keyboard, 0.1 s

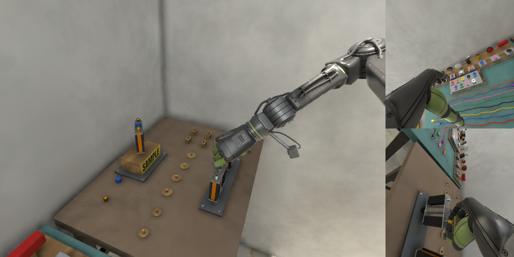R 97 434 516, -31 86 40, -79 1 -62, 3, tips 17 33 107, 18 57 108, 6 45 63, -10 43 56, -22 41 51. L -136 165 -165, 0 100 0, 99 0 -14, 96, tips 15 12 123, 21 -106 124, 4 -106 125, -13 -107 122, -28 -104 102. Base. Camera 547, 2 52 85, 100 -3 0

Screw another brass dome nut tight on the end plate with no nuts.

R> x3
